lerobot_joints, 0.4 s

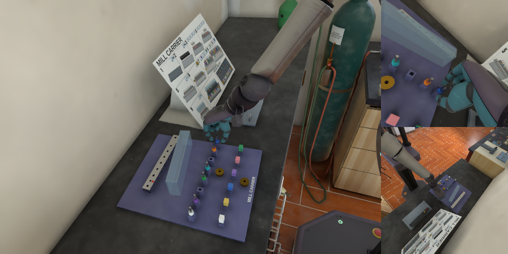R joints 27 50 37 109 59 -20 -79, 580 42 53, 0 0 -100, 100 9 0, 12, tips 15 27 124, 15 66 126, 6 43 74, -10 40 66, -21 39 60. Torso joints 747. Base. Camera 339 593 673, 38 -63 -68, -90 -41 -13
{"j1.pos": 26.9, "j2.pos": 49.6, "j3.pos": 36.5, "j4.pos": 108.5, "j5.pos": 58.9, "j6.pos": -20.4, "j7.pos": -78.8, "grip.pos": 13, "thumb_x.pos": 14.8, "thumb_y.pos": 27.3, "thumb_z.pos": 124.4, "index_x.pos": 15.2, "index_y.pos": 66.1, "index_z.pos": 125.7, "middle_x.pos": 6.3, "middle_y.pos": 43.3, "middle_z.pos": 74.2, "ring_x.pos": -10.0, "ring_y.pos": 40.1, "ring_z.pos": 66.0, "little_x.pos": -21.0, "little_y.pos": 39.4, "little_z.pos": 59.7, "t1.pos": 747.4, "forward.pos": 0.0, "left.pos": 0.0, "turn_left.pos": 0.0}

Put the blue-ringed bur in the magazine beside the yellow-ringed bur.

{"j1.pos": 26.9, "j2.pos": 49.9, "j3.pos": 36.7, "j4.pos": 108.4, "j5.pos": 58.4, "j6.pos": -20.6, "j7.pos": -78.5, "grip.pos": 13, "thumb_x.pos": 15.0, "thumb_y.pos": 27.1, "thumb_z.pos": 124.4, "index_x.pos": 14.7, "index_y.pos": 66.6, "index_z.pos": 125.6, "middle_x.pos": 6.6, "middle_y.pos": 43.7, "middle_z.pos": 74.1, "ring_x.pos": -10.1, "ring_y.pos": 40.0, "ring_z.pos": 65.6, "little_x.pos": -21.4, "little_y.pos": 39.4, "little_z.pos": 59.0, "t1.pos": 747.4, "forward.pos": -0.2, "left.pos": -0.1, "turn_left.pos": 0.0}
